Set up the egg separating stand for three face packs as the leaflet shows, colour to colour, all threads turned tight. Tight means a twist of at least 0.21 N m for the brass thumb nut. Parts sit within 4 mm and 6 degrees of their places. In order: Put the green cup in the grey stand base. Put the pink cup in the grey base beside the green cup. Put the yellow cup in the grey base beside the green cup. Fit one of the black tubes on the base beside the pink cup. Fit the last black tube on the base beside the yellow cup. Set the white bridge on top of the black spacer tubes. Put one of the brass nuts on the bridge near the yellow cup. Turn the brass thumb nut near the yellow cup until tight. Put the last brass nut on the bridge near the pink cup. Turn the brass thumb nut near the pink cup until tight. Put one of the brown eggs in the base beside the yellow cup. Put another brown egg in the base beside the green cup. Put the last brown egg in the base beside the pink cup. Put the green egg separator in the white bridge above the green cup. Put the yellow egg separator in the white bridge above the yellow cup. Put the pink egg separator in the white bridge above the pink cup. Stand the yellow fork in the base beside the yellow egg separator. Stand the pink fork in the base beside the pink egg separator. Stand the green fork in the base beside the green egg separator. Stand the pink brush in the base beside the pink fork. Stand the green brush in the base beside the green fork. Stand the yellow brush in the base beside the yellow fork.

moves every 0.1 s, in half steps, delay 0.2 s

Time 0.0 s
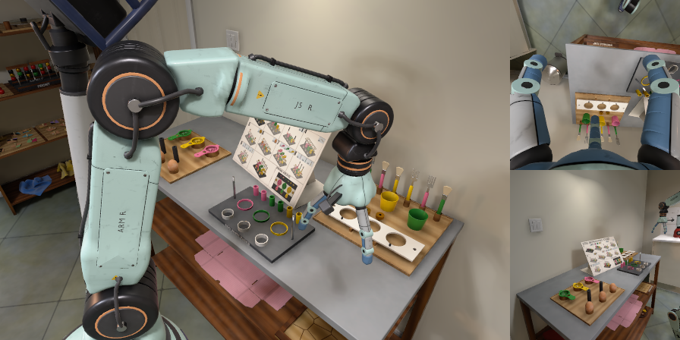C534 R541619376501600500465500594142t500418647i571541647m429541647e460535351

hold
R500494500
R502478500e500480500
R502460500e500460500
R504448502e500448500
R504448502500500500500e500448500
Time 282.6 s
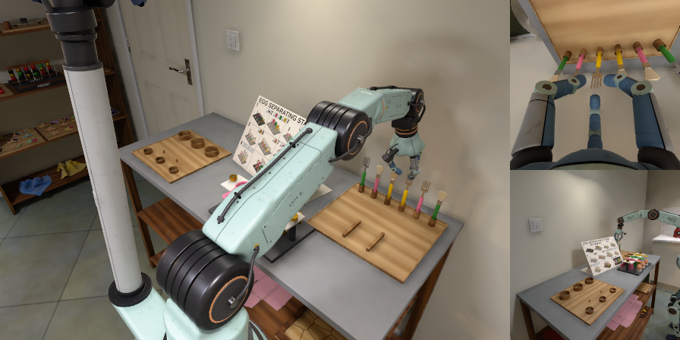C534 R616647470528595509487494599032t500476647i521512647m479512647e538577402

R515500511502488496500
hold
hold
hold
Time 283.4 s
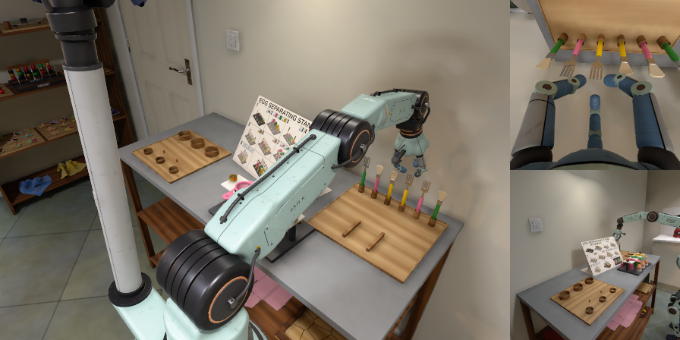C534 R619648473530594515474494596032t500476647i521512647m479512647e540582402

R498560500
R500564500t500505500i496498500m505497500
R500564500
R500560498t500501500i499499500m502499500
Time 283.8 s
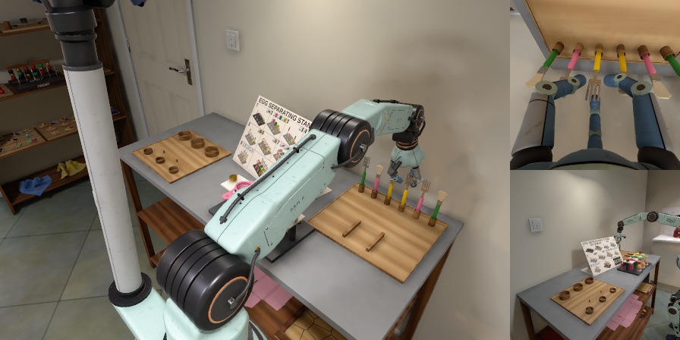C534 R618658472530594515474494596032t500476647i521512647m479512647e540582402

R500544500t500505498i494496497m506496497
R500528500t500501500i499500500m501499500
R500512500t500505499i495497498m505497498
Rt500506497i492496496m508495496
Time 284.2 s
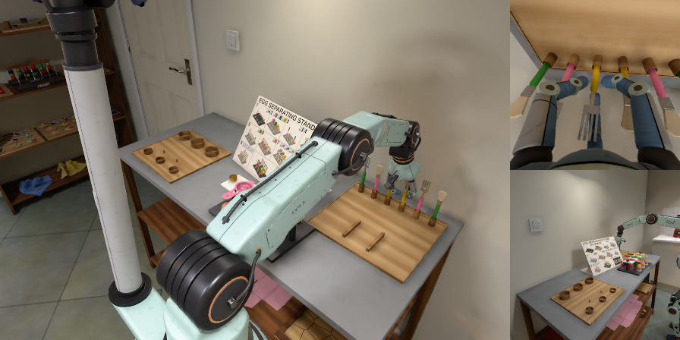C534 R619669472530594515474494596020t500481646i516509645m485509646e541587403

R500500500t500499501i501500501m499501501
Rt500502501i500500502m501500502
Rt500496502m496503502
Ri498499501
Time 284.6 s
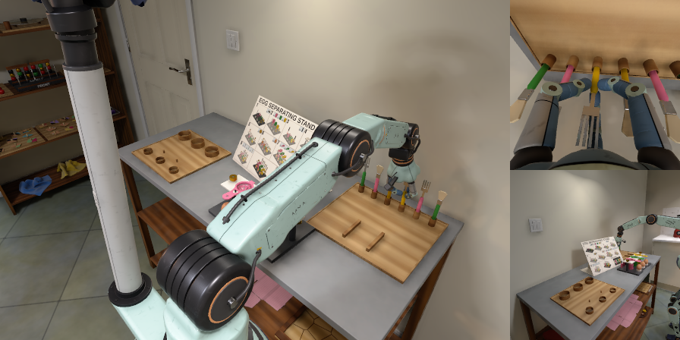C534 R618670472530594515474493596013t500484646i513507645m488507645e541588403

Ri496498500
Ri496498500
Ri496498500
Ri496498500
Ri496497500
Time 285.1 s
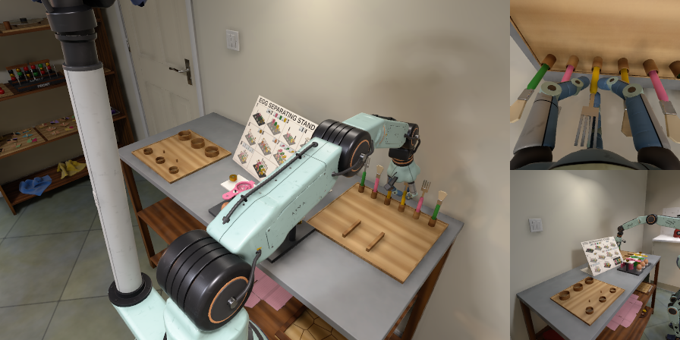C534 R618670472530594515474493596016t500481647i511506646m485509646e541588403

Ri496497500
Rt500501500i499499500
Rt500506498i494497496m507496497
Rt500505500i498499500m503498500
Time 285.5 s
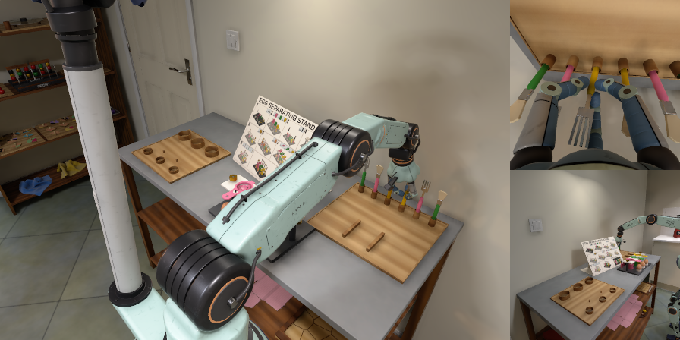C534 R618670472530594515474493596013t500481647i507504647m485509646e541588403

Rt500505501m503498501
Rt500501499i499499499m501499499
Rt500505496i492495494m508495495
R500502500t500510494i487492490m514491491
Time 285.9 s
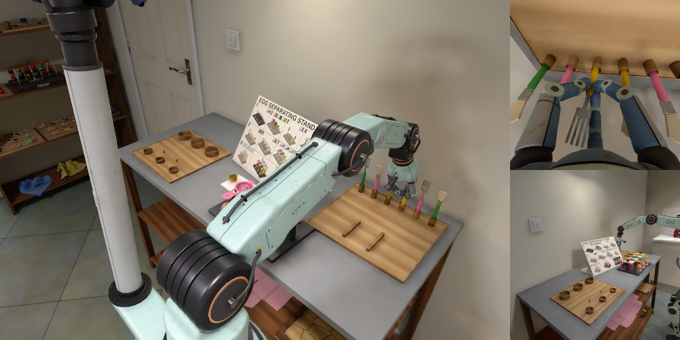C534 R618670472530594515474493596007t500485647i504502646m487508646e541588403

Rt500511494i488493491
Rt500508497i492496495m508493495
Rt500506498m506495497
Rt500496502i503502503m499499503
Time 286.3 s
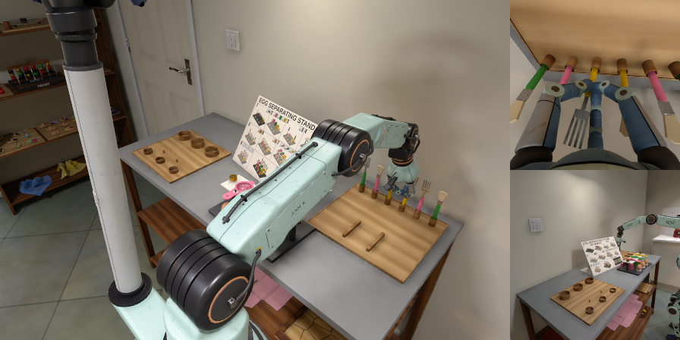C534 R618671472530594515474494596000t500488645i501500643m492506644e541588403

hold
Rm501498501
Rm504496500
hold
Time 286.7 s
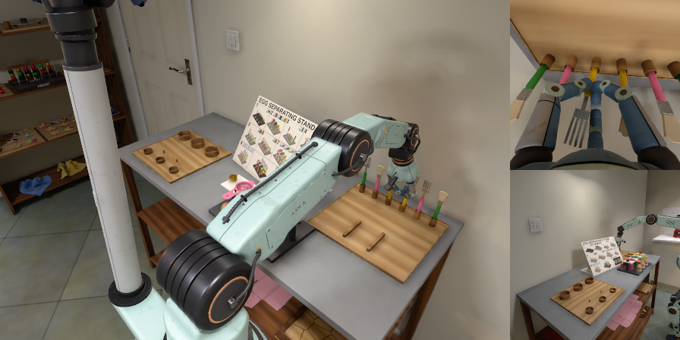C534 R618670472530594515474493596003t500485646i503501645m491507647e541588403

Ri506505500m498500499
Rt500491500i516511500m487506499
Rt500489500
Rt500493500
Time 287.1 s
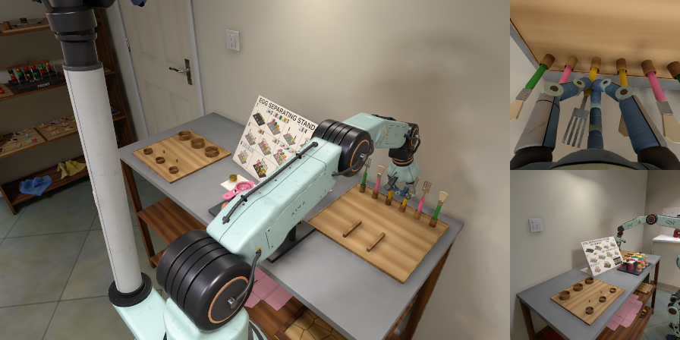C534 R618670472530594515474493596005t500484647i506501646m492506647e541588403

hold
Rt500501500
hold
hold
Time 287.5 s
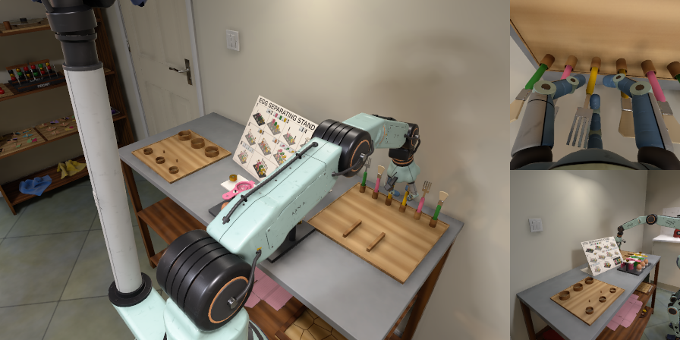C534 R618671472530594515474493596031t500475647i520511646m480512647e541588403

hold
hold
hold
hold
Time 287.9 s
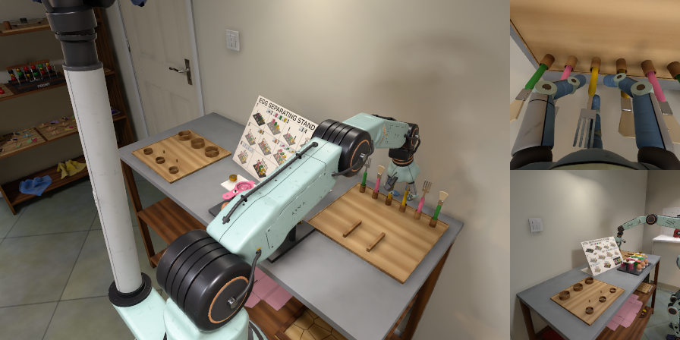C534 R618671472530594515474493596032t500476647i521512646m479512647e541588403

R502500500502500502500t500502500i498499500m502499500
R504500500504500504500t500503499i496498499m504498499
R506500500509502507500t500501500i499500500m501500500
R508500501511504509500t500504499i496498498m504497498
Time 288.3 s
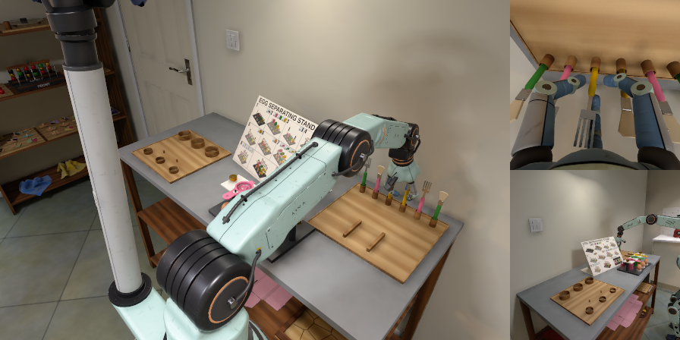C534 R618670472530594515474493596031t500476647i520511646m479512647e541588403

R506500502511504507500t500500501i501501500m499500500
R504500500506502505500
Ri502501501
R502500500502500500500
